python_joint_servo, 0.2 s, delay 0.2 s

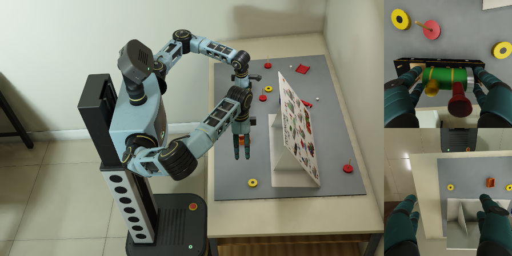R joints 136 35 -114 100 -54 90 147, 433 -130 1075, 0 0 -100, 0 100 0, 112, tips 19 -66 131, 19 66 131, -19 66 131, -19 -66 131. L joints 73 74 -79 108 -100 88 -66, 444 369 853, 2 8 -100, -17 -98 -8, 94, tips 19 55 131, 19 -55 131, -19 -55 131, -19 55 131. Torso joints 630. Base. Camera 450 -1116 2213, -13 68 -72, 99 6 -13
right.servo_j([2.370, 0.613, -1.986, 1.745, -0.936, 1.564, 2.562])
right.gripper.move(0.112)
right.move_thumb(0.019, -0.066, 0.131)
right.move_index(0.019, 0.066, 0.131)
right.move_middle(-0.019, 0.066, 0.131)
right.move_ring(-0.019, -0.066, 0.131)
left.servo_j([1.280, 1.298, -1.376, 1.878, -1.747, 1.539, -1.159])
left.gripper.move(0.094)
left.move_thumb(0.019, 0.055, 0.131)
left.move_index(0.019, -0.055, 0.131)
left.move_middle(-0.019, -0.055, 0.131)
left.move_ring(-0.019, 0.055, 0.131)
torso.move(0.630)
base.move(0.000, 0.000, 0.000)

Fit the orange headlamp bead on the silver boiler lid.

left.servo_j([1.321, 1.297, -1.343, 1.894, -1.721, 1.601, -1.155])
left.gripper.move(0.091)
left.move_thumb(0.019, 0.051, 0.131)
left.move_index(0.019, -0.052, 0.131)
left.move_middle(-0.019, -0.052, 0.131)
left.move_ring(-0.019, 0.052, 0.131)
